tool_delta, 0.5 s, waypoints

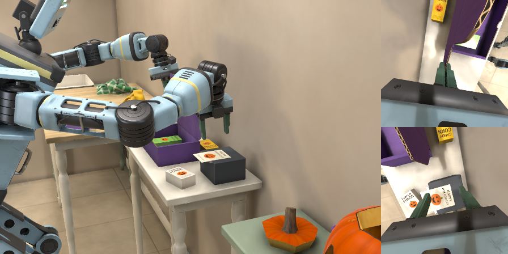R 69 442 1320, 5 97 24, 94 -13 32, 69. L -92 401 1681, 21 97 -14, -92 15 -35, 2. Base. Camera 584, -1 30 95, 100 2 0

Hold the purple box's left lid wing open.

R500500500 L497548508545500510498 B500500500
